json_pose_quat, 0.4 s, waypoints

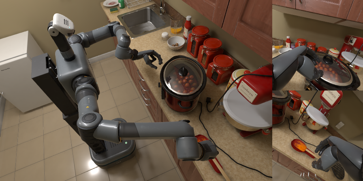R 464 -690 1113, -3 -2 -100, 100 -3 -3, 29, tips 16 24 124, 26 69 124, 6 69 124, -13 40 66. L 505 -169 1201, 40 -66 -64, -90 -41 -13, 26, tips 17 -25 123, 25 -68 124, 6 -68 125, -13 -40 66. Camera 201 -859 1904, 13 62 -77, 93 -36 -13
{"right": {"position": [0.464, -0.690, 1.113], "rotation": [0.005, -0.716, -0.698, 0.018], "gripper": 0.029, "thumb": [0.016, 0.024, 0.124], "index": [0.026, 0.069, 0.124], "middle": [0.006, 0.069, 0.124], "ring": [-0.013, 0.040, 0.066]}, "left": {"position": [0.505, -0.169, 1.201], "rotation": [0.176, 0.746, -0.512, 0.389], "gripper": 0.026, "thumb": [0.017, -0.025, 0.123], "index": [0.025, -0.068, 0.124], "middle": [0.006, -0.068, 0.125], "ring": [-0.013, -0.040, 0.066]}}

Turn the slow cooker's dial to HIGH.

{"right": {"thumb": [0.017, 0.024, 0.124]}, "left": {"position": [0.480, -0.149, 1.159], "rotation": [0.293, 0.793, -0.324, 0.425], "gripper": 0.027, "middle": [0.006, -0.068, 0.124], "ring": [-0.013, -0.041, 0.066]}}
